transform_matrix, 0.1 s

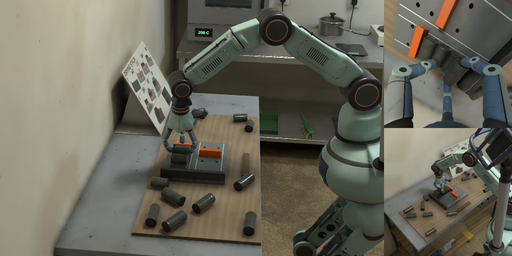R 569 65 97, 0 -15 -99, 1 99 -15, 58, tips 0 -35 145, 34 17 146, -33 17 146. Base. Camera 373 1714 993, 9 -89 -44, -99 -10 2
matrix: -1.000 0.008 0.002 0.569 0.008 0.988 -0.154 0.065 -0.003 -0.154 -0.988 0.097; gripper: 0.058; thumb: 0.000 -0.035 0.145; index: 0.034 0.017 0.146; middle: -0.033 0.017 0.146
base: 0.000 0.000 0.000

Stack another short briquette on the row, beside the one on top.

matrix: -1.000 0.008 0.003 0.568 0.007 0.988 -0.153 0.068 -0.005 -0.153 -0.988 0.089; gripper: 0.042; index: 0.028 0.017 0.145; middle: -0.028 0.016 0.145
